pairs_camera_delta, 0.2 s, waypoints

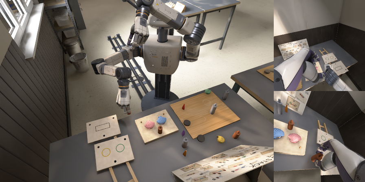R -53 109 961, 8 69 72, -7 72 -69, 18, tips 14 30 124, 24 63 125, 6 63 125, -10 43 56, -22 42 51. L -31 -224 780, -44 73 52, -26 -66 71, 29, tips 16 -16 124, 15 -77 126, 6 -43 74, -10 -40 66, -21 -39 60. Base. Camera 878, -8 -70 -71

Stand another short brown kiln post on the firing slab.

R: position x=+40 y=+18 z=-10 rotation rx=-1.5 ry=-10.6 rz=-10.8 grip=-15 thumb thumb_x=+2 thumb_y=+19 thumb_z=-6 index index_x=-1 index_y=-8 index_z=-3 middle middle_x=+0 middle_y=-9 middle_z=-4 ring ring_x=+0 ring_y=-1 ring_z=+0 little little_x=+0 little_y=+0 little_z=+0 | L: position x=+0 y=+1 z=+0 rotation rx=-0.2 ry=-0.1 rz=+0.1 grip=-1 thumb thumb_x=+0 thumb_y=+0 thumb_z=+0 index index_x=+0 index_y=+0 index_z=+0 middle middle_x=+0 middle_y=+0 middle_z=+0 ring ring_x=+0 ring_y=+0 ring_z=+0 little little_x=+0 little_y=+0 little_z=+0 | base forward=+0 left=+0 turn_left=+0.0
